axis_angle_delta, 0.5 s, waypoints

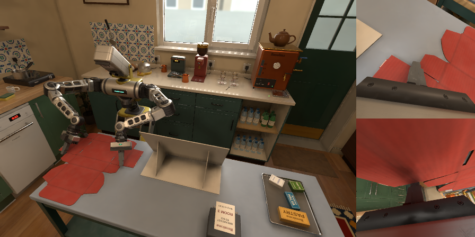R 543 -172 35, 64 -20 -74, 30 95 -1, 0. L 546 217 48, 64 23 -74, 34 -94 1, 0. Base. Camera 1140 668 800, -82 -18 -54, -23 97 3

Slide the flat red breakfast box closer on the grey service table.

right position: -9.4 0.2 0.0; rotation: 0.17 0.38 -0.91 8.2
left position: -9.9 0.4 -0.6; rotation: -0.20 0.80 0.56 5.1
base: 0.0 0.0 0.0
